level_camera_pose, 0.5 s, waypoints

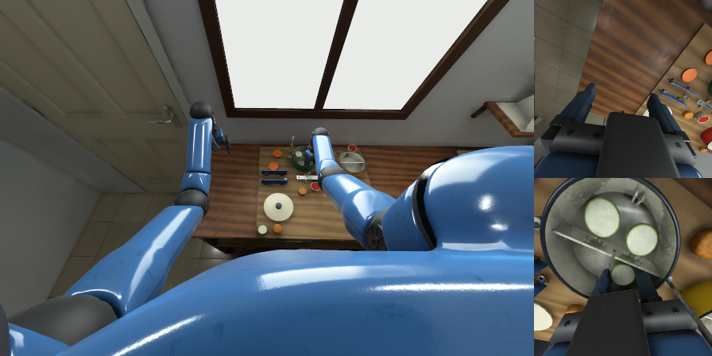R 247 847 580, 0 100 0, 81 0 58, 44. L -225 647 498, 0 100 0, 97 0 26, 94. Base. Camera 893, 0 87 49, 100 0 0
R562712395500600500581500558044 L444662375500600500597500526094 B500500500

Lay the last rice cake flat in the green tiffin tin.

R561698394500600500580500560044
